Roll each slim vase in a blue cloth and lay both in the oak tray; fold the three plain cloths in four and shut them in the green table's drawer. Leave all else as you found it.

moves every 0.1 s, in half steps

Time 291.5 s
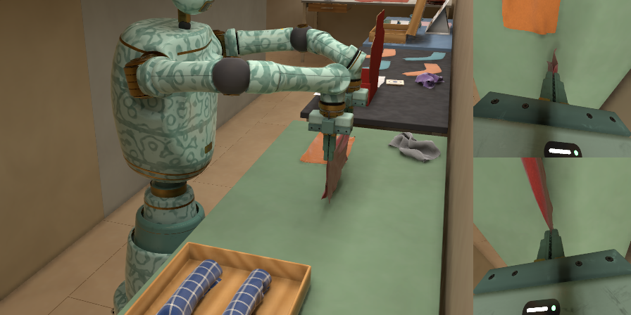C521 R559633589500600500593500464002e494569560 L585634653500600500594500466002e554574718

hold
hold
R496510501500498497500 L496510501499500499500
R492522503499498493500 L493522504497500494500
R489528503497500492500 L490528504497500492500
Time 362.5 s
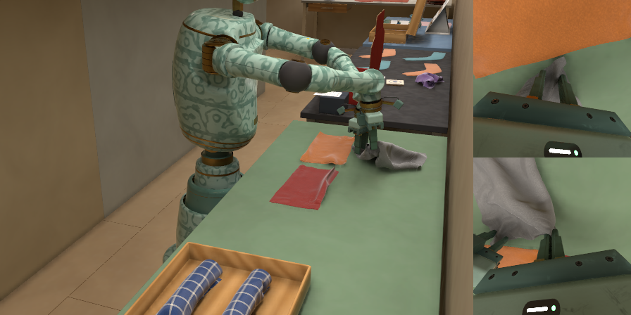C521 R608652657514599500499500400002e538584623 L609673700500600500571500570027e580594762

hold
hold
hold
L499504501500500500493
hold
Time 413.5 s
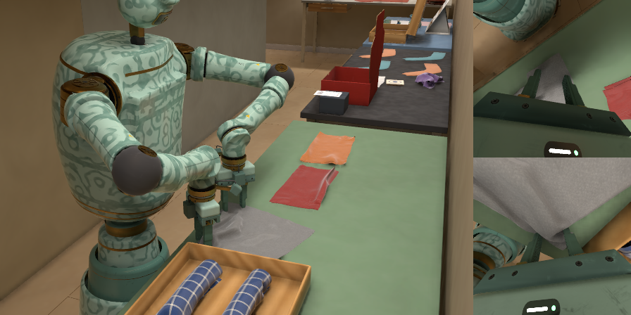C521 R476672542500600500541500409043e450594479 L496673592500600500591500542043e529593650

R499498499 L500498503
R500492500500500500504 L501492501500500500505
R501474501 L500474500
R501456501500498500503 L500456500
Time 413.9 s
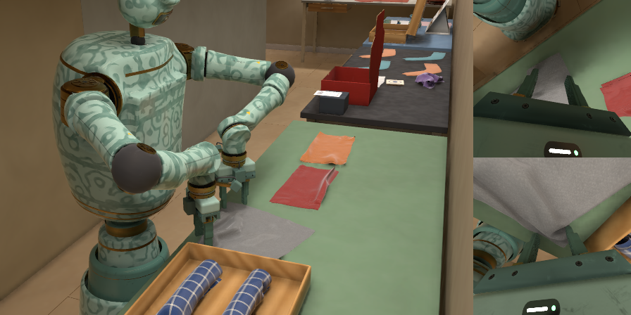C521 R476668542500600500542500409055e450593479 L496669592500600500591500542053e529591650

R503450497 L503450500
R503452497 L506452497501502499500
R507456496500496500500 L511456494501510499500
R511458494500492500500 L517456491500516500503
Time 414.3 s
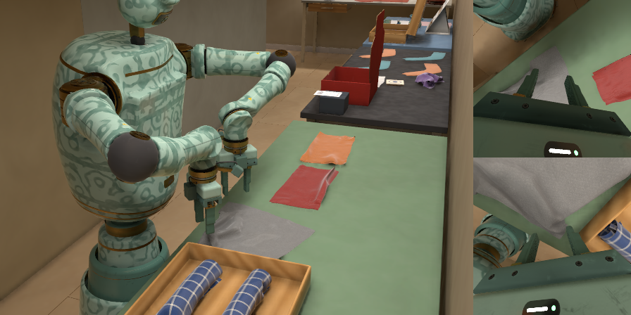C521 R477658542500600500544500410055e449587477 L498659591500600500593500537053e530583651

R517458491500488500500 L525458489500524500500
R520460491500486500500 L530458487500530500500
R521462490500484500500 L534460486500534500500
R521464487500482500500 L535462484500534500500
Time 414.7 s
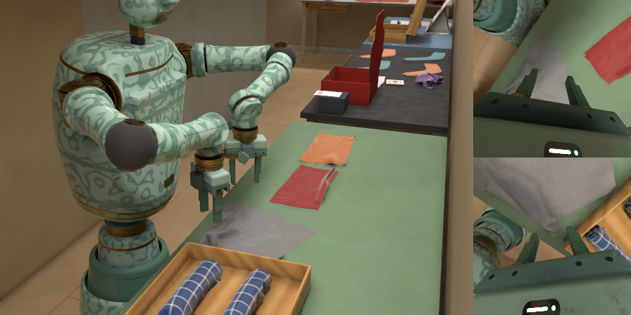C521 R482650540500600500554500416055e449581477 L504650588500600500599500516056e530578653

R521468487500482500500 L534466483500534500500
R520470489500484500500 L532468484500532500500
R517476491499488499500 L525474489500526500500
R511480494499490499500 L520480491501520499500
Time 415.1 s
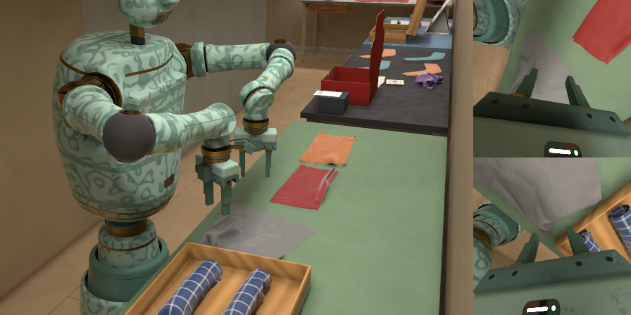C521 R485644537500600500563500422055e448576477 L511644585500600500600500494056e530576653

R506488497500494500500 L510488496501512499500
L503496497
hold
hold
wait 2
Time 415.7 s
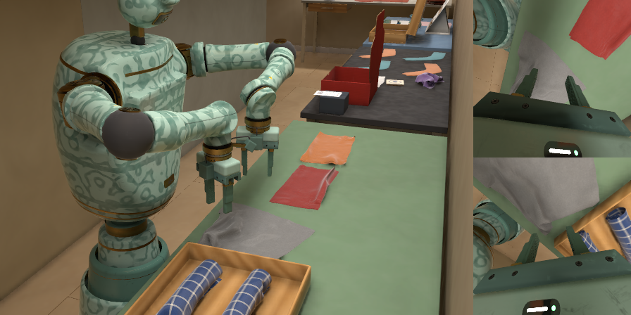C521 R486643537500600500564500423055e448575477 L512643585500600500600500491056e530575652

R510500501500492500500 L494502503500494500500
R521502501500484500500 L492506506500490500500
R530504499500478500500 L490508507499486499500
R534504500499476499500 L489510506500484500500
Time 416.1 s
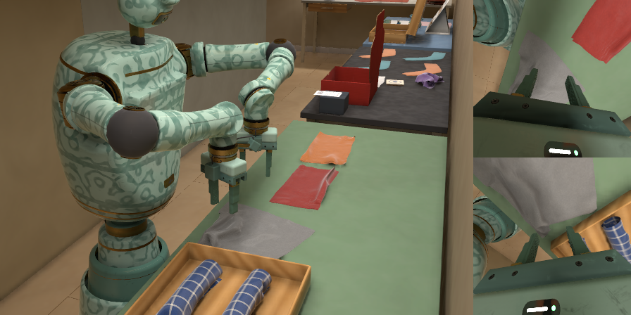C521 R490644537500600500571500430055e450575478 L510644586500600500600500497056e530575653

R537504500499474499500 L486510506500480500500
R541504501500470500500 L483512509500480500497
R544504501500468500500 L483512509500480500500
R545504500500466500500 L483512509499478501500
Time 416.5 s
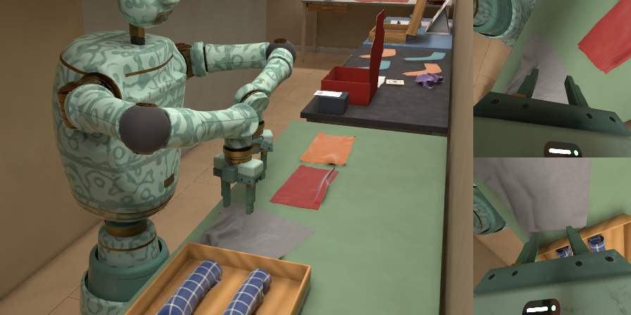C521 R499645537500600500585500447055e455574481 L507647587500600500599500512053e530575652

R548506500500464500500 L483514509499476501500
R548506500499464499497 L482514510500476500500
R548506500499464499500 L480514509500476500500
R548504500499466499500 L482512510500476500500
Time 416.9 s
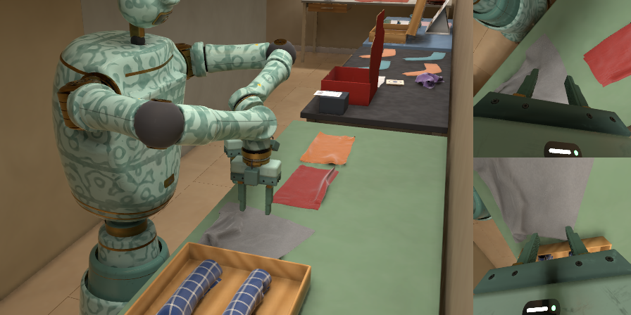C521 R509646537500600500596500472052e461573486 L503650589500600500596500529053e530575652

R547506501500466500500 L483512509500478500500
R544506501501468499500 L483512509500478500500
R542504500501468499500 L483512509500478500500
R540502500499470499500 L484512507500482500500
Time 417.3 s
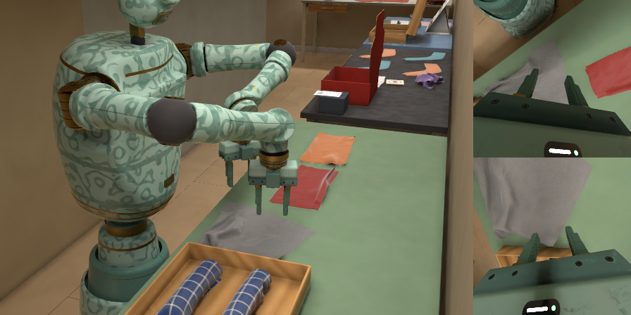C521 R519647538499600500600501496052e467574491 L500653590500600500589500545053e530576651

R535502501499474499500 L487510507500484500500
R533504501500478500500 L487508507500484500497
R527504499500480500500 L490506504500486500500
R520502500499484499500 L492506503500490500500
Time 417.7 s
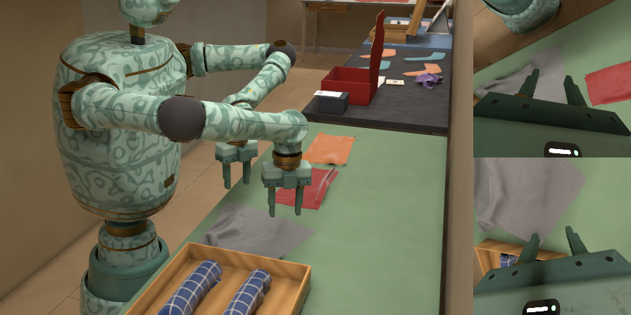C521 R526648538499600500599501513052e471574496 L498655592500600500583500555050e530576651

R510500501
hold
hold
hold
hold
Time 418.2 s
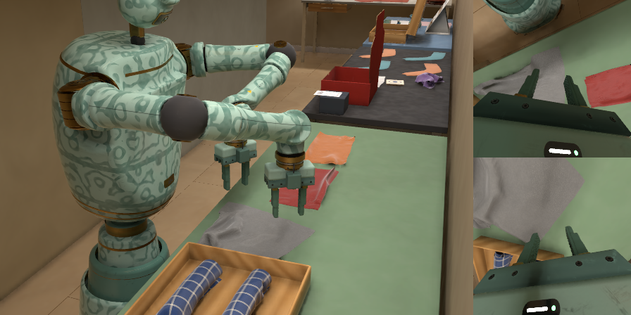C521 R528648538500600499599500517052e471574497 L497656592500600500582500557050e530576650

R504506507500490500500 L496504501500494500500
R511516514500482500497 L494510503500488500500
R514524520500476500500 L493516501500484500500
R517526523500472500500 L492518503500482500500e501518499
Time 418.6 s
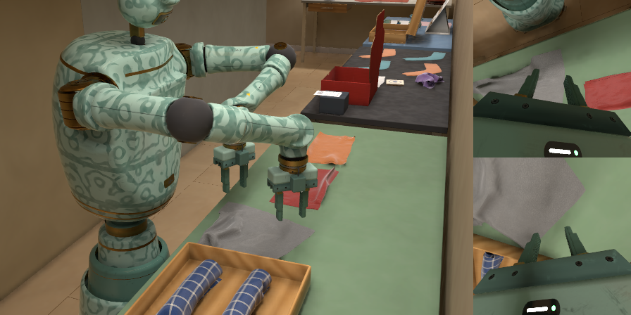C521 R530652541500600499595501530049e474576500 L496658592500600500577500564050e530577650

R520528525500468500500 L492520503500478500500
R523532528500466500500 L492522503500478500500
R523534528500464500500 L492522503500478500500
R521534530500464500500 L489522503499476501500
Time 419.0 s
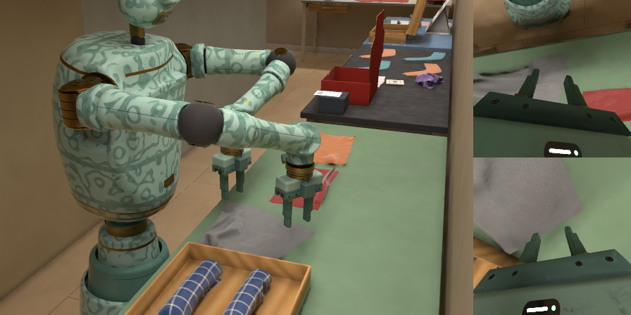C521 R535659547499600500584501554049e478581507 L494663593500600500565500576050e530581649

R521532530501466499500 L490522501497476500500
R520532528501466499500 L492522503500478500500
R520528525499470499500 L492520503500480500500
R518524521499472499500 L493516501500482500500
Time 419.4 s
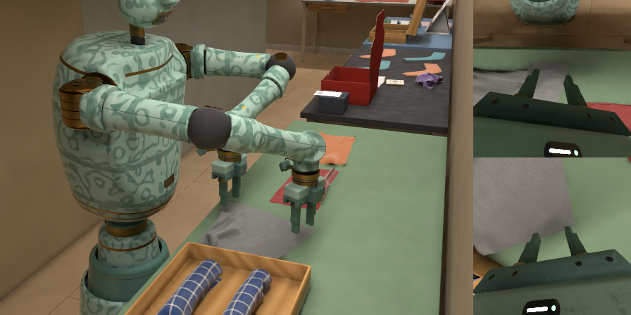C521 R539666553499600499569501572049e482586515 L493668593500600500552500586050e530584648

R516520518500476500500 L493514501500486500500
R510516516500482500500 L493510501500488500500
R506508508 L496506501
hold
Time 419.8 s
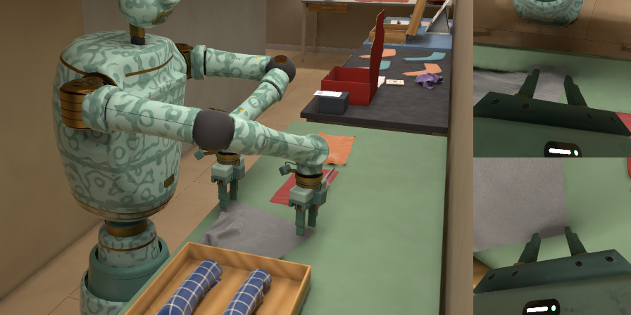C521 R542669555499600499561501579049e484589520 L492670593500600500546500589050e530586647

hold
hold
R499504499 L500502500
R497508500 L500508500
R497512500 L500512500
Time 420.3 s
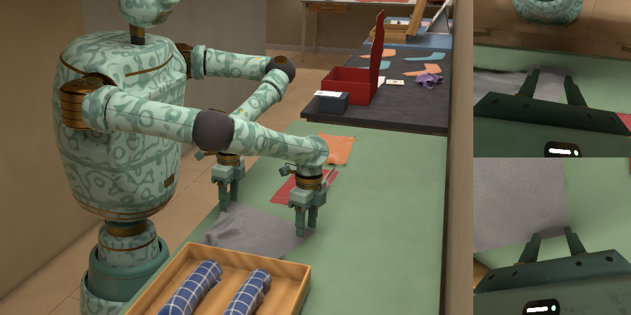C521 R541670555499600500561501579049e484589520 L492671593500600500546500589050e529587647

R500514500 L500512500
R500512500 L499512499
R499510501 L499510499
L499506501500500500497
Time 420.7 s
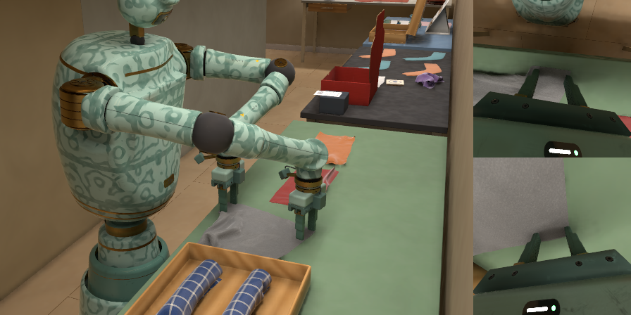C521 R541672555500600500561500579049e484591520 L492673593500600500546500589050e529588646

L500506500500500500496
L500506500
hold
L500506500500500500503
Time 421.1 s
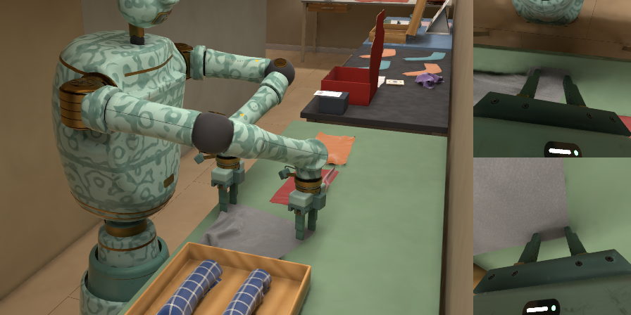C521 R541672555500600500562500579049e484591520 L492673593500600500546500589046e529588646

hold
hold
hold
R499506499500498500492 L501504501500500500492
R499506499500498500490 L501504501500500500490
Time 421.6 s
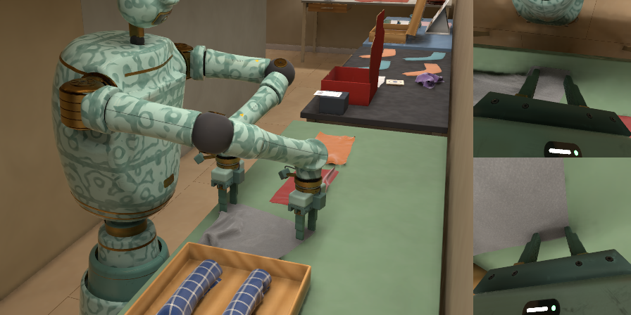C521 R541672555500600500561500579043e484591520 L492673593500600500546500589043e529588646

R497506500499500501490 L500504500500500500490
hold
hold
R499506499500500500494 L500504500500500500494
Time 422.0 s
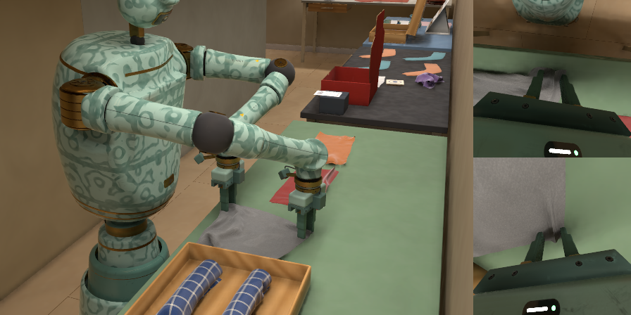C521 R541672555500600500561500579033e484591520 L492673593500600500546500589033e529588646

hold
hold
R499506499500500500493 L500504500500500500493
hold
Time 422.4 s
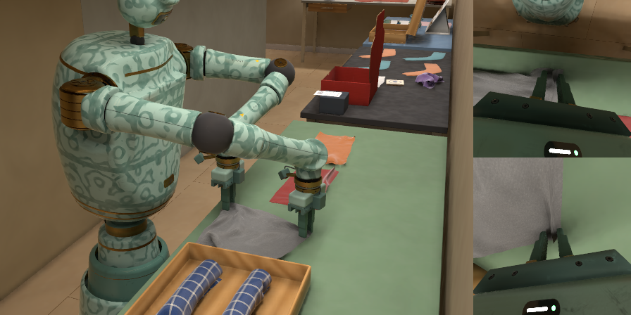C521 R541672555500600500561500579020e484591520 L492673593500600500546500589020e529588646

hold
hold
R500506500499500501493 L499504501500500500493
hold
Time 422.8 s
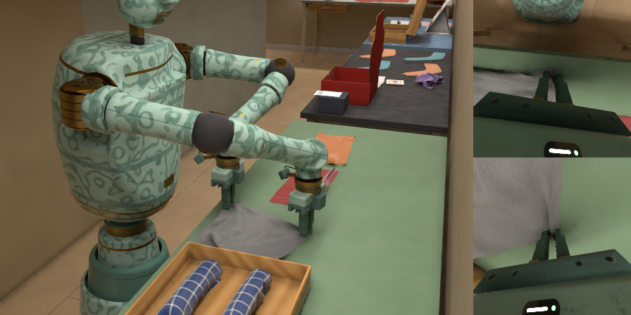C521 R541672555500600500561500579013e484591520 L492673593500600500546500589014e529588646

hold
L501504501
R499506499500500500495 L501504501501500501494
hold
